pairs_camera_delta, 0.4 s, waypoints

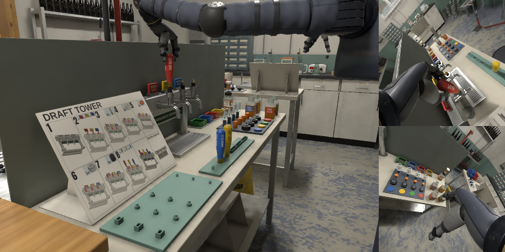R 632 -378 1422, 0 97 26, -65 -19 73, 96, tips 15 -12 123, 21 106 124, 4 106 125, -13 107 122, -28 104 102. L -78 -259 1091, 1 97 26, -59 22 -78, 31, tips 16 -24 124, 24 -70 125, 6 -70 126, -10 -43 56, -22 -41 51. Base. Camera 1233, 0 -97 -26

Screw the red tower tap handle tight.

R: position x=+0 y=+0 z=-1 | L: position x=+1 y=+1 z=-1 rotation rx=+0.0 ry=-42.4 rz=-11.5 grip=+7 thumb thumb_x=-1 thumb_y=+3 thumb_z=+0 index index_x=+0 index_y=-4 index_z=+0 middle middle_x=+0 middle_y=-4 middle_z=+0 ring ring_x=+0 ring_y=+2 ring_z=+8 little little_x=+1 little_y=+2 little_z=+6 | base forward=+0 left=+0 turn_left=+0.0
